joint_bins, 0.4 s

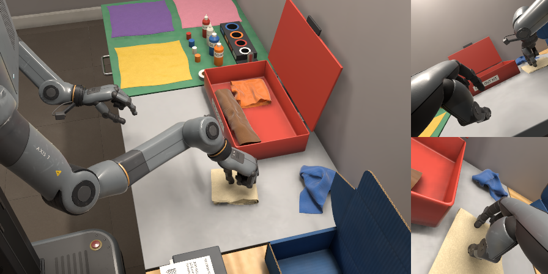R joints 19 12 -36 70 -14 -62 71, 610 -151 19, 0 0 -100, 91 -42 0, 20, tips 17 22 124, 26 72 125, 6 44 75, -13 40 67. L joints -23 51 -46 103 -110 -39 153, 348 139 75, 61 -29 -74, -77 3 -64, 20, tips 17 -21 124, 26 -72 125, 6 -44 75, -13 -40 66. Torso joints 792. Base. Camera 300 -844 971, 20 67 -72, 96 -28 1

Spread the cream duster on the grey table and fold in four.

101 132 123 163 117 118 125 53 128 128 128 128 128 127 128 128 128 128 128 128 128 128 128 128 128 128 128 53 128 128 128 128 128 128 128 128 128 128 128 128 128 128 128 128
